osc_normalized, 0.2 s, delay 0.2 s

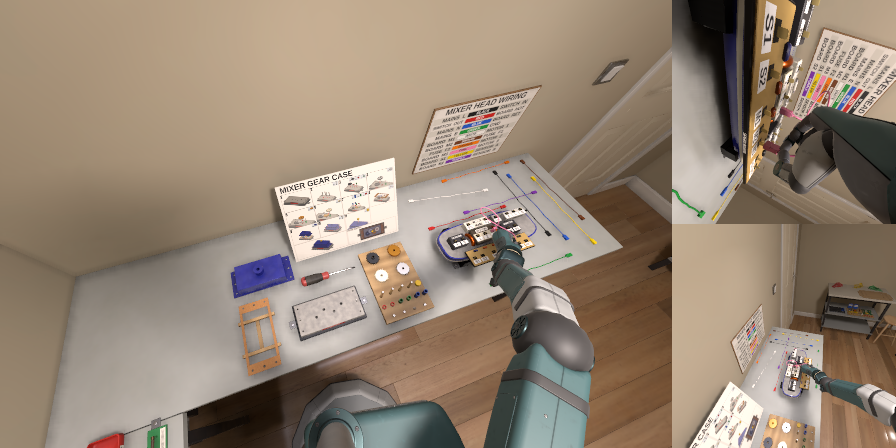R 615 586 126, 89 13 -44, -16 99 -3, 0, tips 17 42 106, 19 52 108, 7 45 62. Base. Head 82 58. Camera -52 240 931, 7 52 -85, 99 -14 0

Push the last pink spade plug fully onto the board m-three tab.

[0.002, -0.001, -0.026, 0.000, 0.000, 0.000, 1.00, 0.000, 0.000, 0.000, 0.000, 0.000, 0.000, 0.000, 0.000, 0.000, 0.000, 0.000, 0.000, 0.000, 0.000]
